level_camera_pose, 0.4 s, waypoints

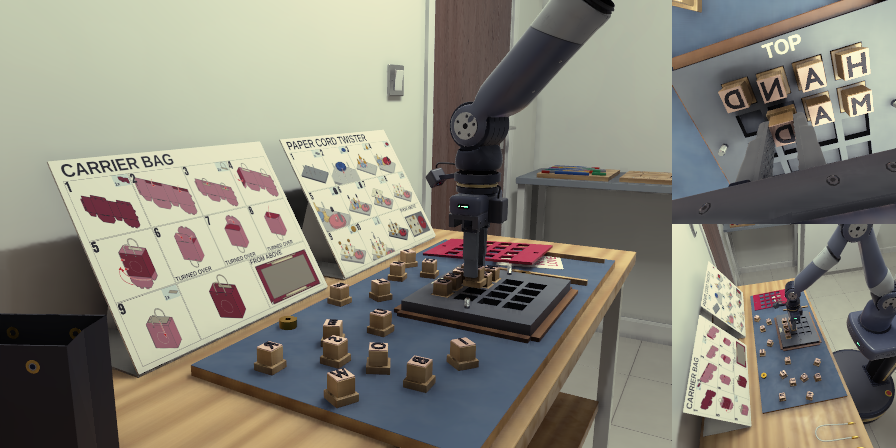R 217 261 902, 0 100 0, 55 0 84, 22. Base. Camera 337, 0 20 98, 100 1 0
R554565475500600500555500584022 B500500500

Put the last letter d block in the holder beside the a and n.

R554568475500600500555500583000
